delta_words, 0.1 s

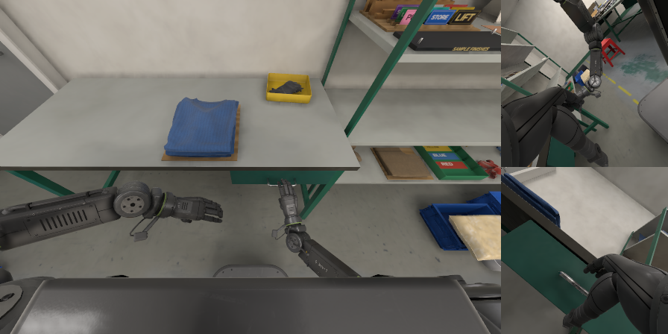R 126 640 325, -15 47 87, -8 -88 46, 80, tips 12 -5 104, 17 83 105, 3 94 104, -11 91 101, -23 82 89. L -141 511 164, 19 98 7, -98 19 1, 81, tips 12 10 103, 17 -89 104, 3 -89 105, -11 -90 102, -24 -88 86. Base. Head 0 54. Camera 685, 0 81 58, 100 0 0

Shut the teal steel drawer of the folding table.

R right 3 near 32 tipnear 1 ccw 1 close 5t500500500i500500500m500491502r501494501l500502500 L right 0t500501501i500500500m500500500r500501500l500499500 B500500500
